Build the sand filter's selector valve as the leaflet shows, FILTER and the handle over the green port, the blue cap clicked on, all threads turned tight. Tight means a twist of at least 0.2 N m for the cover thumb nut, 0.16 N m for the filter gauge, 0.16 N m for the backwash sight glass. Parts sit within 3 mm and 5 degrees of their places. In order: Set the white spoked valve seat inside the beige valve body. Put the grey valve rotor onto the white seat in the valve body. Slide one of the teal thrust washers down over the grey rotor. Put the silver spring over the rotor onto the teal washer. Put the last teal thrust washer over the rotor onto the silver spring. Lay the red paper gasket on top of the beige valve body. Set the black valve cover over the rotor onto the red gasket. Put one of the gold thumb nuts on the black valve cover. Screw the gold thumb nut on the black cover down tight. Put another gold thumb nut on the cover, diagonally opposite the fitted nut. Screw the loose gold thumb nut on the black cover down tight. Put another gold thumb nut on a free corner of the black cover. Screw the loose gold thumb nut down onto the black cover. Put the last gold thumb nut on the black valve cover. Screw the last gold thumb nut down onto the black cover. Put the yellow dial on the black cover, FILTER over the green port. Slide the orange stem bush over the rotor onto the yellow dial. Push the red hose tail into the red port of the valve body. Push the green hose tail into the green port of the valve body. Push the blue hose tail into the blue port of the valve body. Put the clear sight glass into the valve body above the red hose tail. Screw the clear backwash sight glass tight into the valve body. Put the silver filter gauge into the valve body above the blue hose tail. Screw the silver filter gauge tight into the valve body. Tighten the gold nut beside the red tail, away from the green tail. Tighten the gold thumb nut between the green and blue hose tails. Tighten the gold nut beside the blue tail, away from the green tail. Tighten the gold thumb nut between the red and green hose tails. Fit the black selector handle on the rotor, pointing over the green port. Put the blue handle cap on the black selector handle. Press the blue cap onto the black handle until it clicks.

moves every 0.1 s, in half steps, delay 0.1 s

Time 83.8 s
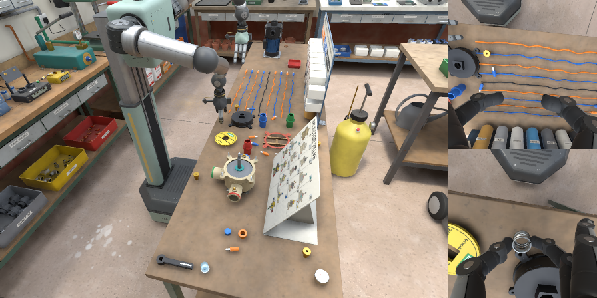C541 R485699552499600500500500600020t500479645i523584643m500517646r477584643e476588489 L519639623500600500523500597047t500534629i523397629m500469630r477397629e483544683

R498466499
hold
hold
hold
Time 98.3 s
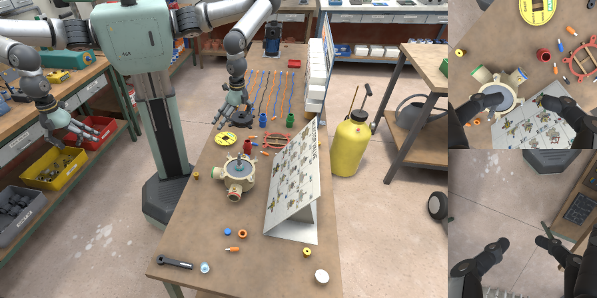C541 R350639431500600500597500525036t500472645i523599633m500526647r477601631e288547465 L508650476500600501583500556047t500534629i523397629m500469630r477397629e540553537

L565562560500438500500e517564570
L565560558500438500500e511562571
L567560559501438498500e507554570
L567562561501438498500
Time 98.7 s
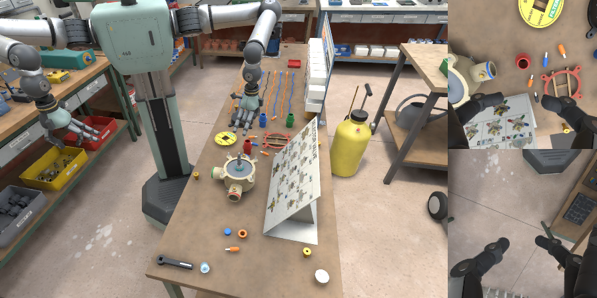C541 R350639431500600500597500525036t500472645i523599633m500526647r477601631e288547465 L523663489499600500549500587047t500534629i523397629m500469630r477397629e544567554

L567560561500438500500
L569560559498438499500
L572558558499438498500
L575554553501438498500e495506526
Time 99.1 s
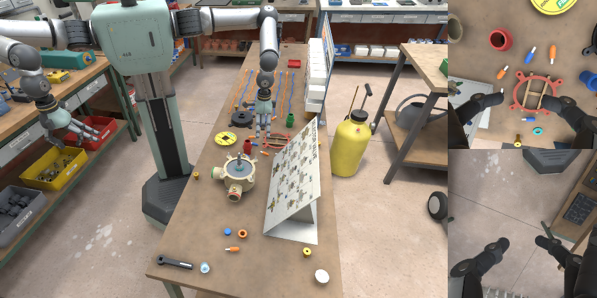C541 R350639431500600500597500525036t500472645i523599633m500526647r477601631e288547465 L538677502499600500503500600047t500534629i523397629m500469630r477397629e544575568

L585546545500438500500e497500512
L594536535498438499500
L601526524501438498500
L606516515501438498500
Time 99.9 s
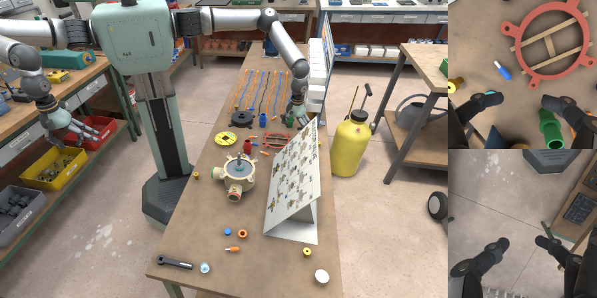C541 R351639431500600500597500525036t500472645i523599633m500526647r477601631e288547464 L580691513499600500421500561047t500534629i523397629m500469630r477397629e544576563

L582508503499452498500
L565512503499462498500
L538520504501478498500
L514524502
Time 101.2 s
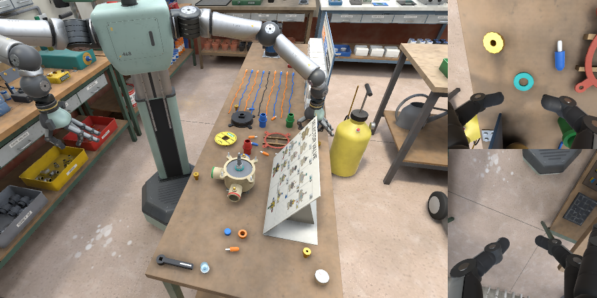C541 R351639431500600500597500525036t500472645i523599633m500526647r477601631e288547465 L600698513500600500403500526047t500534629i523397629m500469630r477397629e543585544

hold
hold
L498512501
L498526501
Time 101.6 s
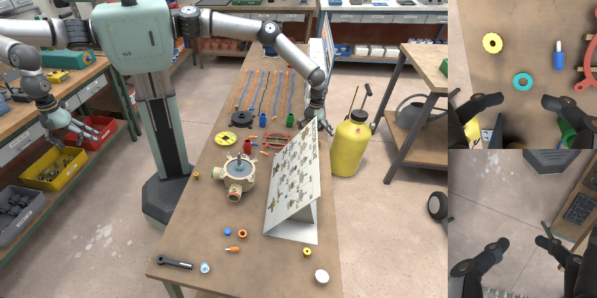C541 R351639431500600500597500525036t500472645i523599633m500526647r477601631e288547465 L600698513500600500403500526047t500534629i523397629m500469630r477397629e543585545

L497532503
L497532503
L497532503
L497528503
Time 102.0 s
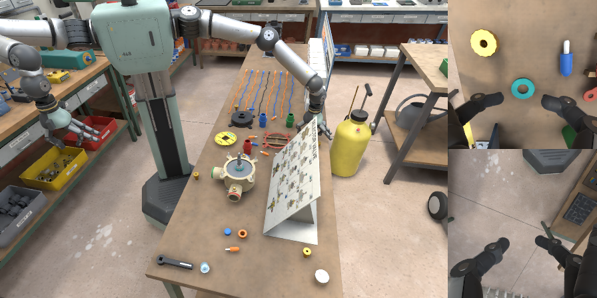C541 R351639431500600500597500525036t500472645i523599633m500526647r477601631e288547465 L600706514499600500403499526047t500534629i523397629m500469630r477397629e542590541

L498520501
L498512501
L498506501
L498504501
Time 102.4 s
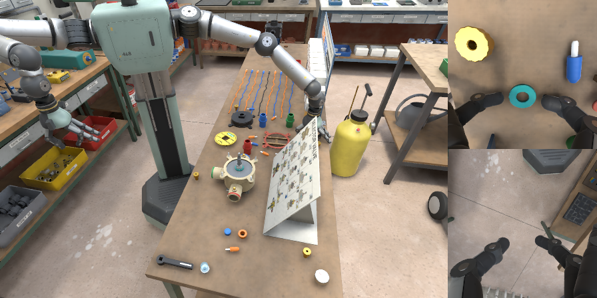C541 R351639431500600500597500525036t500472645i523599633m500526647r477601631e288547465 L600710514499600500403499526047t500534629i523397629m500469630r477397629e540594539

L498502501
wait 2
Lt500499500m500502500
L498498501t500495500m500505500
Lt500492500
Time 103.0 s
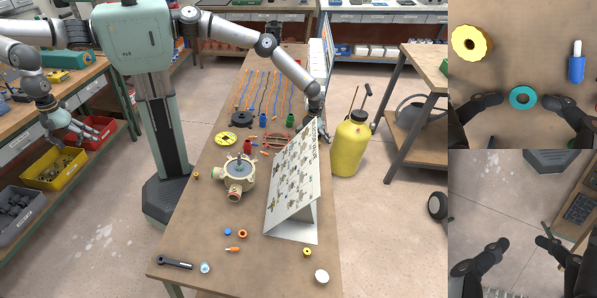C541 R351639431500600500597500525036t500472645i523599633m500526647r477601631e288547465 L600711514500600500403500526047t500533629i523397629m500469630r477397629e540595538

Lt500490500m500505500
Lt500494500m500505500
Lm500505500
L498498501t500498500
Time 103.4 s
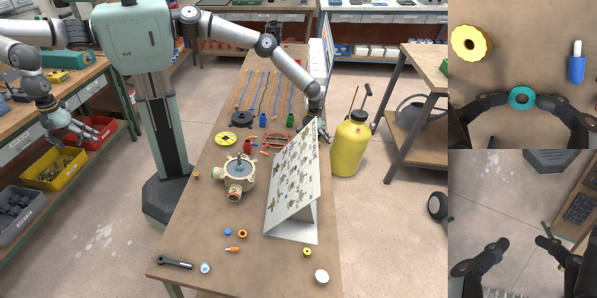C541 R350639431500600500597500525036t500472645i523599633m500526647r477601631e288547465 L600711514500600500403500526033t500525629i523397629m500475630r477397629e540595538

Lt500503500m500500501
Lt500501499i500502501m500503499r500502501
Lt500500499i500506505m500505498r500506505
Li500506505r500506505
Lt500496499i500506505m500505498r500506505
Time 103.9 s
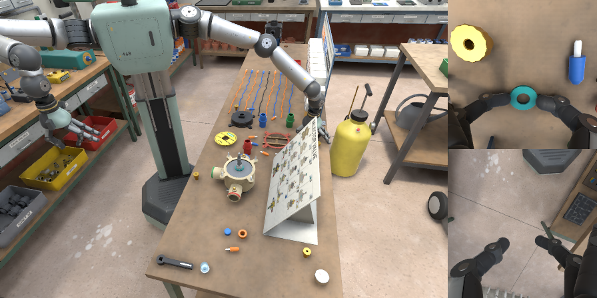C541 R351639431500600500597500525036t500472645i523599633m500526647r477601631e288547465 L600711514500600500403500526031t500526629i523400631m500478630r477400631e540595538

Li500506505m500504499r500506505
Li500506505r500506505
Li500506505r500506505
Li500506505m500504499r500507505
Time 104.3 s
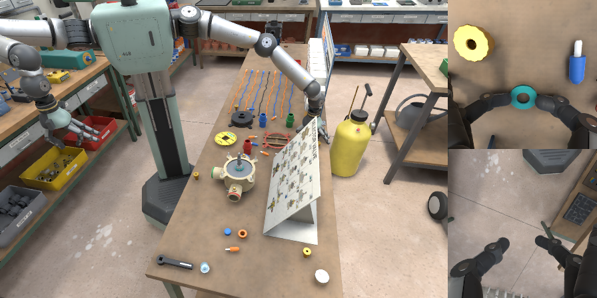C541 R350639431500600500597500525036t500472645i523599633m500526647r477601631e288547465 L600711514500600500403500526029t500525629i523403634m500479630r477403634e540595539

Li500506505m500505499r500506504
Lt500496499i500505504r500504503
Lr500506504
hold
hold
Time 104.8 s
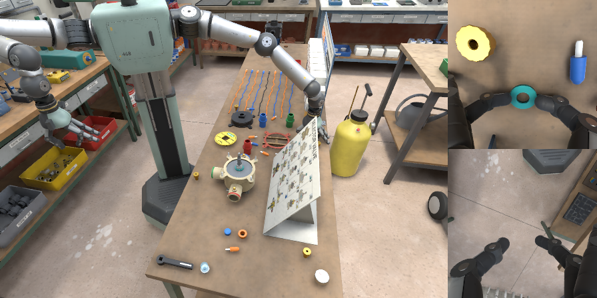C541 R350639431500600500597500525036t500472645i523599633m500526647r477601631e288547464 L600711514501600500403501526029t500525629i523405636m500479630r477406636e540595539

L493494502
L493486502r500506504
L495482505
L497478505t500497499r500504503
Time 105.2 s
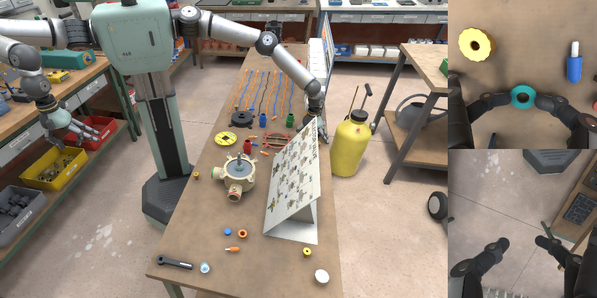C541 R351639431500600500597500525036t500472645i523599633m500526647r477601631e288547464 L600709514500600500403500526028t500525629i523409638m500478631r477410639e540593540

L497464503i500499499
L495452503m500505498r500501500
L498446501t500498499i500497498m500504498r500497498
L498450501
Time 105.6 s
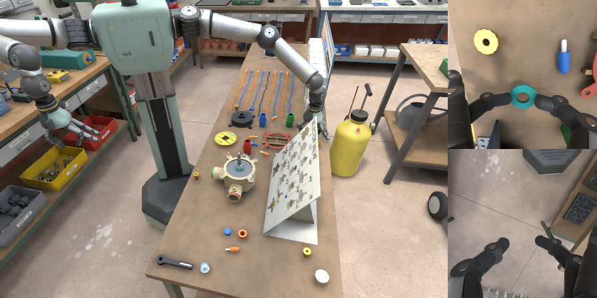C541 R351639431500600500597500525036t500472645i523599633m500526647r477601631e288547465 L600701514500600500403500526028t500525629i523411640m500479631r477413641e542588543

L497468503i500495496r500499499
Lr500499499
Lr500499499
Lr500501500
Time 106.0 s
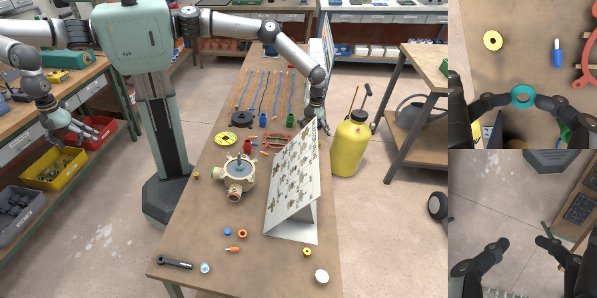C541 R350639431500600500597500525036t500472645i523599633m500526647r477601631e288547465 L600696514500600500403500526028t500525629i523409639m500479631r477411639e543584547

L494496500500502500500
L476490496500510500500
L455484488500520500500
L432476482500530500500
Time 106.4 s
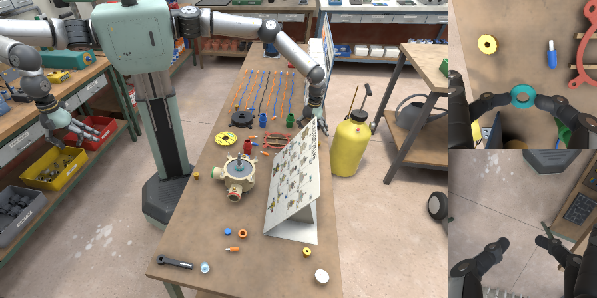C541 R351639431500600500597500525036t500472645i523599633m500526647r477601631e288547465 L597695513500600500405500531028t500525629i523410639m500479631r477412640e544583548

L417472478500538500500
L405470475499544502500
L398468471499548502500
L394466470499550502500
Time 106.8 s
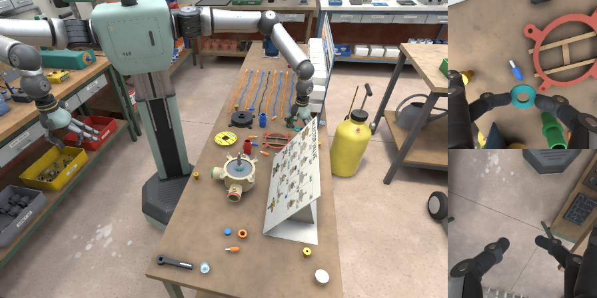C541 R350639431500600500597500525036t500472645i523599633m500526647r477601631e288547465 L579690508500600500418500558028t500525629i523410639m500479631r477412640e544578559

L394466470499548502500
L394466470499548502500
L395468473501548502500
L394466470499550502500
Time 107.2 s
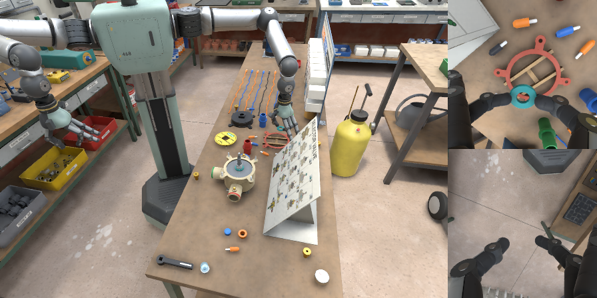C541 R350639431500600500597500525036t500472645i523599633m500526647r477601631e288547464 L557683501500600500445500583028t500525629i523410639m500479631r477412640e544576565

L396466471499550502500e504492478
Re502496499 L396466469499550502500e503490466
L397466465500550500500e504492452
L403466458500548500500e502494438
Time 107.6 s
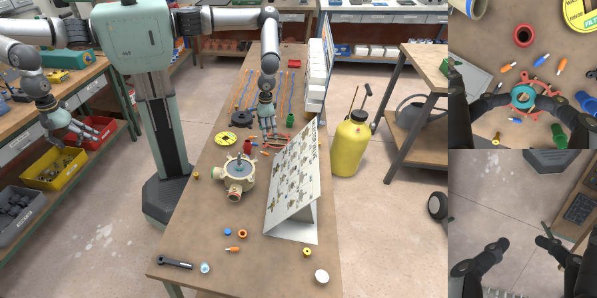C541 R350639431500600500597500525036t500472645i523599633m500526647r477601631e288546464 L535676494499600500479500598028t500525629i523410639m500479631r477412640e544574562

L405464451501548502500e499488425
L411464444501548502500e495484414
L415462437499550502500e491480409
L420462436499550502500
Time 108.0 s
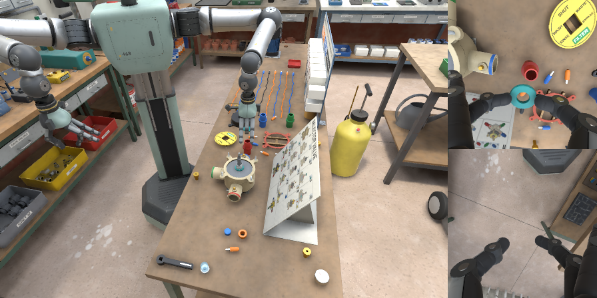C541 R350639431500600500597500525036t500472645i523599633m500526647r477601631e288546464 L515668483499600500516500599028t500525629i523410639m500479631r477412640e544572547

L420462434500550500500e475468398
L422462432500548500500e465460396
L423462429499548502500e458454400
L423462430499548502500e452452407
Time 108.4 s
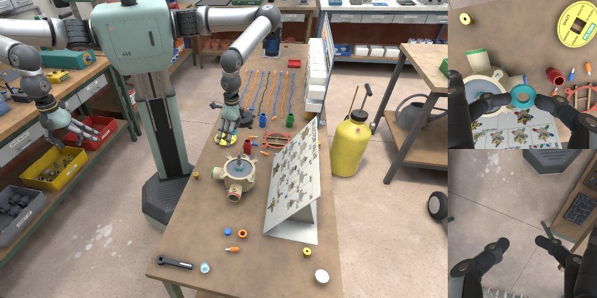C541 R350639431500600500597500525036t500472645i523599633m500526647r477601631e288546465 L498660468499600501551500586028t500525629i523410639m500479631r477412640e539565526

L424462433498548501500e446456414
L429466438498544501500e447468424
L441470448500538500500e453482436
L453476457500532500500e456484447
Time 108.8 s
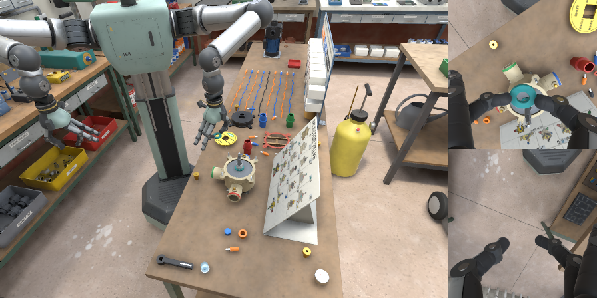C541 R350639430500600500597500525036t500472645i523599633m500526647r477601631e288546465 L482653453498600501577501564028t500525629i523410639m500479631r477412640e529556508

L463482468498524501500e461478461
L473486476498518501500t500497499i500496497r500501501e468472473
L480486482498514499500e474480479
L489492493e487492488
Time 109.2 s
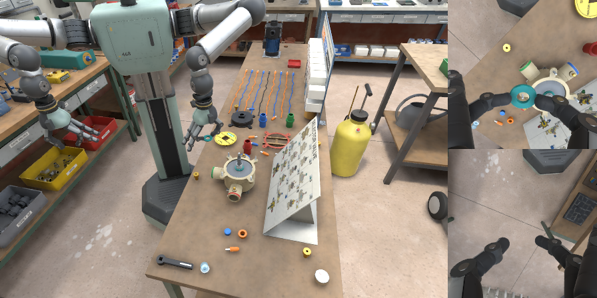C541 R350639430500600500597500525036t500472645i523599633m500526647r477601631e288546465 L475649446498600501587501549028t500525629i523410639m500479631r477412640e520551499

L496498499500502500500
hold
hold
hold
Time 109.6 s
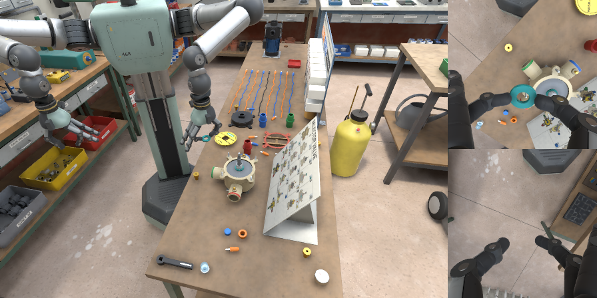C541 R350639430500600500597500525036t500472645i523599633m500526647r477601631e288546465 L474649445499600501588501547028t500525629i523410639m500479631r477413641e519550498

hold
L501498504
L503500505
hold
hold
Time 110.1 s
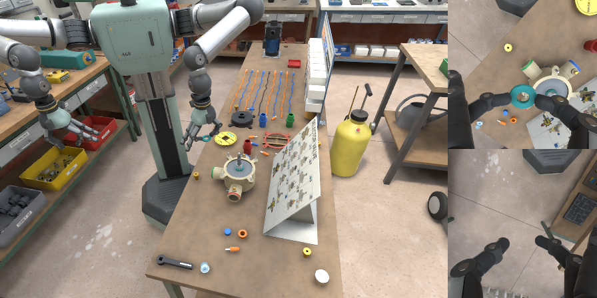C541 R350639430500600500597500525036t500472645i523599633m500526647r477601631e288546465 L474649445498600501588501547028t500525629i523410639m500479631r477413641e519550498

hold
B502498504
B507493515
B514486531
B521479546
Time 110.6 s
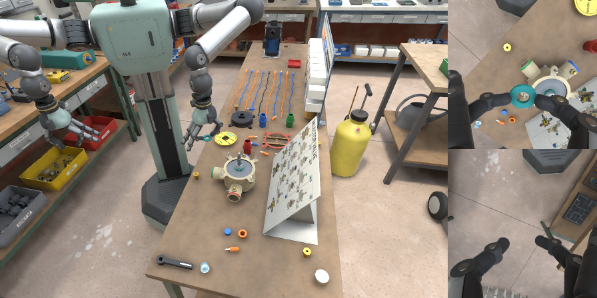C541 R352639429500600500596500526036t500472645i523599633m500526647r477601631e289546461 L475649446498600500587501549028t500525629i523410639m500479631r477413641e519550499

B526474558
B530471566
B532470569
B532471568
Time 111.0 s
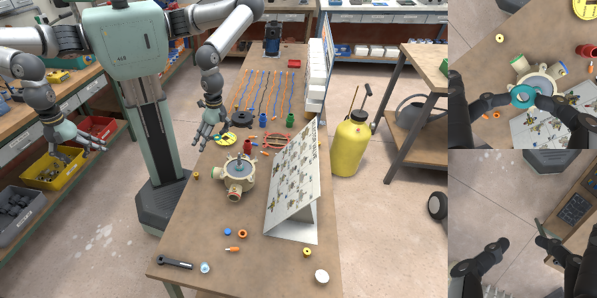C541 R366639409500600500591500542036t500472645i523599633m500526647r477601631e300546432 L485649447498600501578501563028t500525629i523410639m500479631r477413641e520550507

B529473563
B524477553
B518482541
B511489527
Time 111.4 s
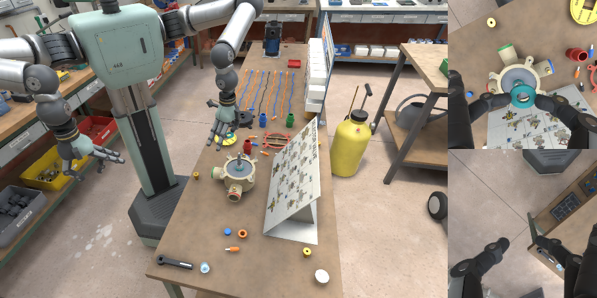C541 R387639391500600501581500558036t500472645i523599633m500526647r477601631e317546401 L497649450498600500565501576028t500525629i523410639m500479631r477413641e520550516

B505495512
B503494511
B505486523
B509476541
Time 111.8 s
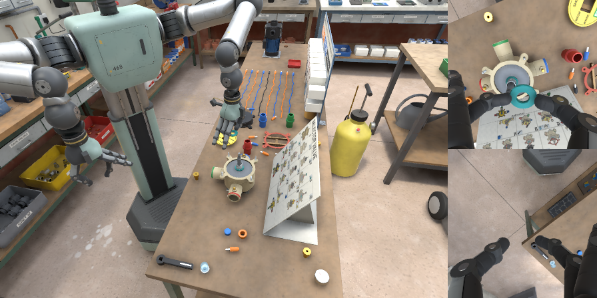C541 R394639387500600500578500563036t500472645i523599633m500526647r477601631e323546392 L500649452498600500560501580028t500525629i523410639m500479631r477413641e519550519

B513468554
B516462563
B517460567
B518460570
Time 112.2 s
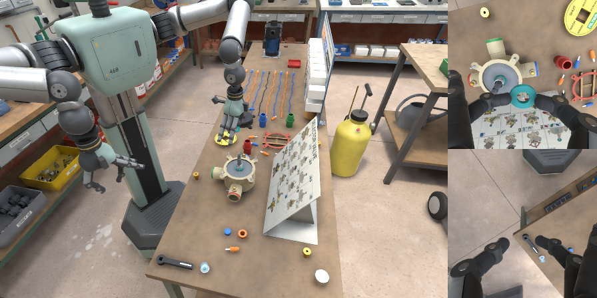C541 R408639378500600500568500574036t500472645i523599633m500526647r477601631e337546373 L503649459498600500548501588028t500525629i523410639m500479631r477413641e512550527

B517462567
B514467558
B511473547
B507481533
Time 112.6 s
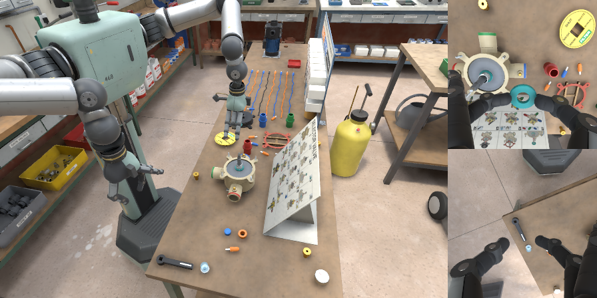C541 R428639370500600500552500586036t500472645i523599633m500526647r477601631e360546351 L505649467498600500529501596028t500525629i523410639m500479631r477413641e500550537

B503491516
hold
hold
hold
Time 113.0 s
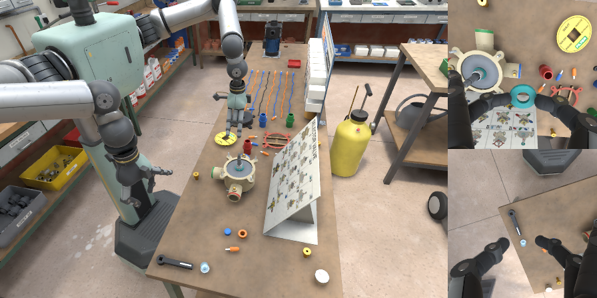C541 R434639368500600500546500589036t500472645i523599633m500526647r477601631e367546345 L506649470499600499523501597028t500525629i523410639m500479631r477413641e496550540

hold
hold
hold
hold
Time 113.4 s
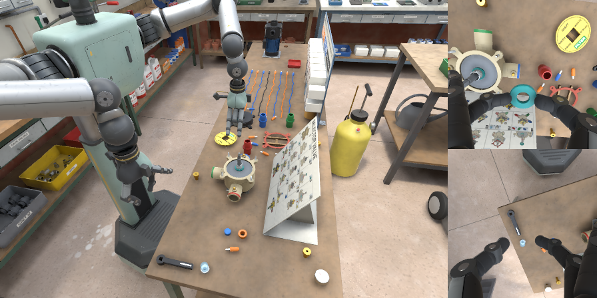C541 R434639369500600500546500589036t500472645i523599633m500526647r477601631e367546345 L506649471498600499523501597028t500525629i523410639m500479631r477413641e497550539

hold
hold
L498500485
L497502462
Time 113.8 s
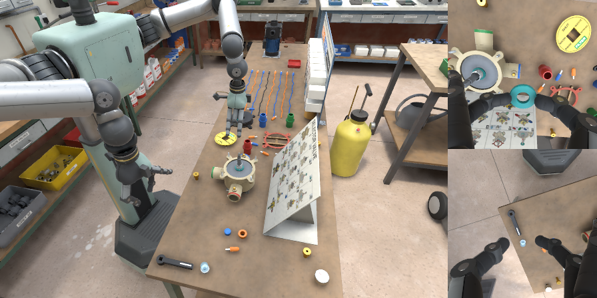C541 R434639368500600500546500589036t500472645i523599633m500526647r477601631e367546345 L506649470499600499523501597028t500525629i523410639m500479631r477413641e497550539

L498504444
L497504431
L498506421
L498508413
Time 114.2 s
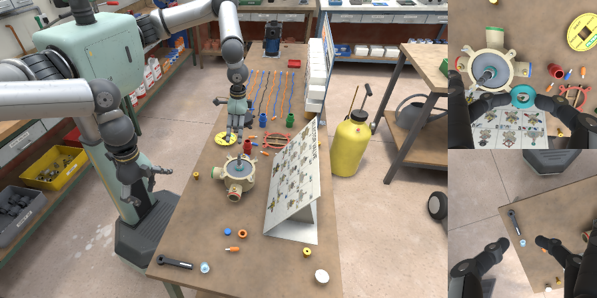C541 R434639368500600500546500589036t500472645i523599633m500526647r477601631e367546345 L506650459498600499523501597028t500525629i523410639m500479631r477413641e497551528

L498512421499502498500e487508414
L496516435
L497522456
L498528477
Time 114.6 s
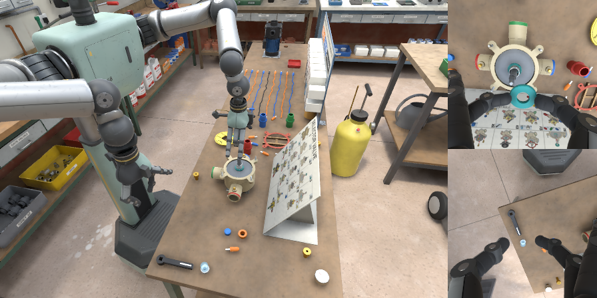C541 R434639368500600500546500589036t500472645i523599633m500526647r477601631e367546345 L505653442499600500524501597028t500525629i523410639m500479631r477413641e495553511

L500530494
L501524502
L499514504
hold
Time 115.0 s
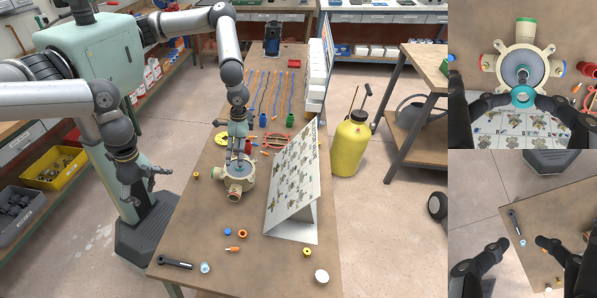C541 R434639368500600500546500589036t500472645i523599633m500526647r477601631e367546345 L505659438499600499524501597028t500525629i523410639m500479631r477413641e495557506

hold
hold
L497506503
L498516501498500499500
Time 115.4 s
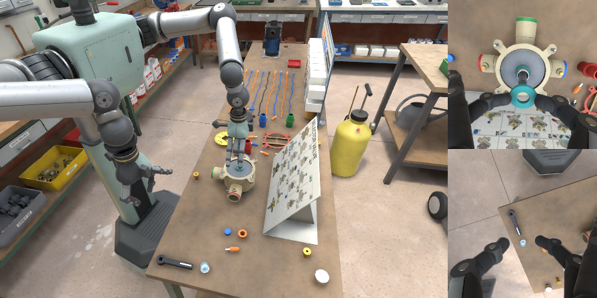C541 R434639368500600500546500589036t500472645i523599633m500526647r477601631e367546345 L505660438499600499524501597028t500525629i523410639m500479631r477413641e495558506

L498524501
L497528503
L497532503
L499530502
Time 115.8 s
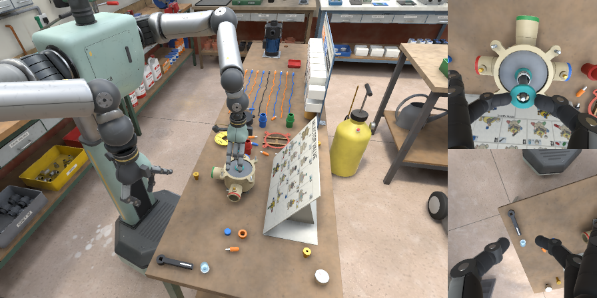C541 R434639368500600500546500589036t500472645i523599633m500526647r477601631e367546345 L505666438499600499524502597028t500525629i523410639m500479631r477413641e495561506

L498522501
L498512501
L497510503
L499508504
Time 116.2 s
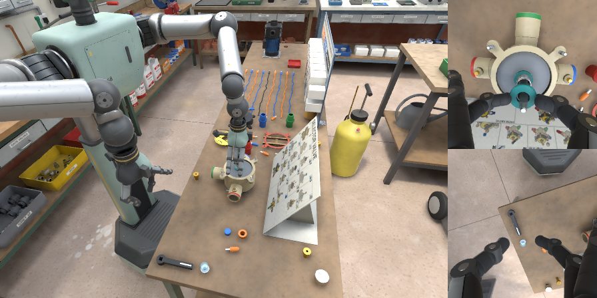C541 R434639368500600500546500589036t500472645i523599633m500526647r477601631e367546345 L505670438499600498524502597028t500525629i523410639m500479631r477413641e495564505

L499506504
hold
hold
hold
L499506502
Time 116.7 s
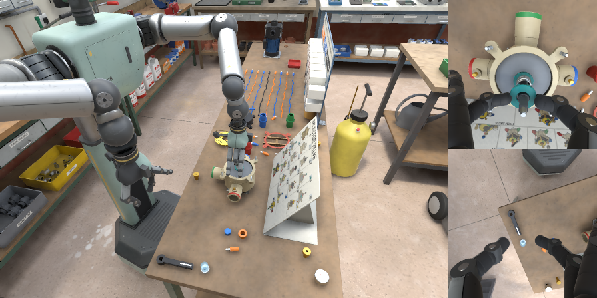C541 R434639368500600500546500589036t500472645i523599633m500526647r477601631e367546345 L505672438499600498524502597028t500525629i523410639m500479631r477413641e495565505

L499518502
L498524501
L498522501
L499516504
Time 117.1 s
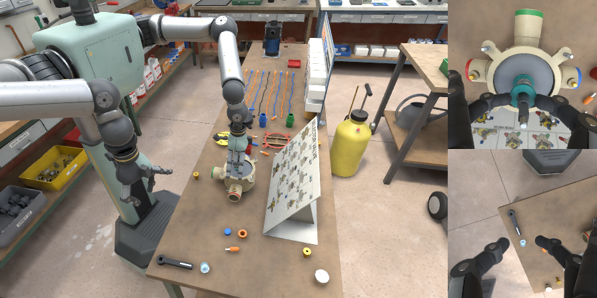C541 R434639368500600500546500589036t500472645i523599633m500526647r477601631e367546345 L505676438499600499524502597028t500525629i523410639m500479630r477413641e495568504

L499508504t500497498i500497498m500504499r500501501
L499504504
L498504501i500498499m500503499e498498491
Lt500499500i500501500m500501500r500500499
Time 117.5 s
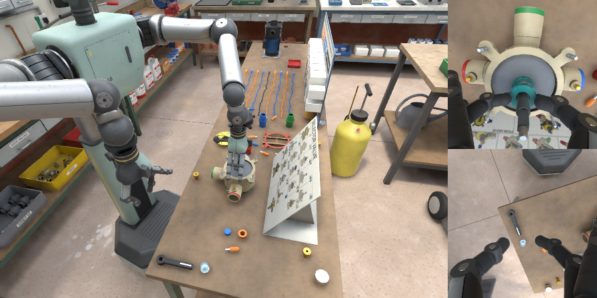C541 R434639368500600500546500589036t500472645i523599633m500526647r477601631e367546345 L505678438499600498524502597028t500525629i523408638m500478631r477413641e495569504

Lt500501501i500502501m500500499r500499499
Li500501501m500499500r500499499
L499500504t500502500m500498500
Lt500502500
